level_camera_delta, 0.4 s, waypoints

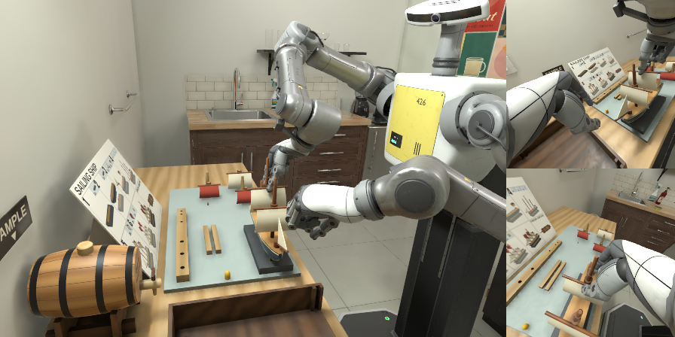R 47 327 798, -35 93 -12, -21 5 98, 10, tips 15 31 134, 17 66 136, 7 49 67, -11 47 60. L 106 318 555, -21 88 42, 92 32 -22, 18, tips 15 -27 135, 17 -75 136, 7 -47 80, -11 -43 71. Base. Camera 536, 1 34 94, 100 -2 0

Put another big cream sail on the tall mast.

R500524500505500502490t501510497i502490497m500500500r500499501 L500500500500500500501t500500500i500500500m500501499r500500500 B500500500
